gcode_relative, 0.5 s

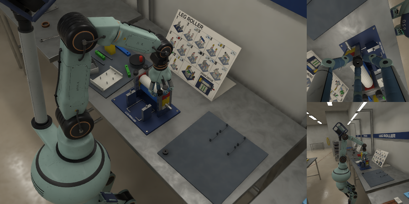R 353 -59 1042, 1 0 -100, -53 85 0, 29, tips 0 -23 147, 19 12 147, -19 11 147. Base. Camera -294 -781 2076, 43 50 -75, 76 -65 0

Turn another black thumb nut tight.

G91 G1 X0.0 Y0.0 Z0.0 A-0.2 B0.4 C32.8 S7.7
M100 (thumb) 0.0 7.0 -0.8
M100 (index) -4.2 -2.2 0.1
M100 (middle) 5.9 -3.1 -0.9
